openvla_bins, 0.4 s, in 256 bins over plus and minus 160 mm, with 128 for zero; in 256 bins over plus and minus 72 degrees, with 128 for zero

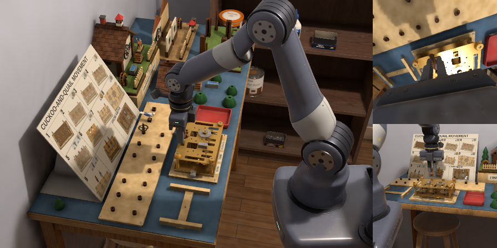R -16 40 1576, 1 76 65, 21 -64 74, 12. Camera 1160, 0 -76 -65

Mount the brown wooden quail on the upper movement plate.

129 131 130 128 128 128 1
